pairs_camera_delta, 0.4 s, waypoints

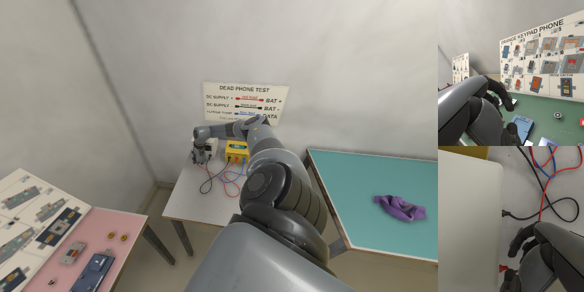R -149 75 911, -58 26 77, 41 91 0, 9, tips 18 29 107, 25 64 109, 6 44 75, -13 40 66. L -493 577 148, -38 66 65, 73 -23 65, 8, tips 18 -29 108, 25 -64 109, 6 -43 75, -13 -40 66. Base. Head -56 41. Camera 699, 0 -76 -65

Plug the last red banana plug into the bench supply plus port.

R: position x=+11 y=-7 z=-80 rotation rx=-0.1 ry=-0.1 rz=+0.0 thumb thumb_x=+0 thumb_y=+0 thumb_z=+0 index index_x=+1 index_y=+0 index_z=+0 middle middle_x=+0 middle_y=+0 middle_z=-1 ring ring_x=+0 ring_y=+0 ring_z=+0 | L: position x=+1 y=+0 z=-1 rotation rx=+0.0 ry=+0.0 rz=+0.0 thumb thumb_x=+0 thumb_y=+0 thumb_z=+0 index index_x=+0 index_y=+0 index_z=+0 middle middle_x=+0 middle_y=+0 middle_z=+0 ring ring_x=+0 ring_y=+0 ring_z=+0 | base forward=+0 left=+0 turn_left=+0.0 | head pan=+0.1 tilt=+0.0
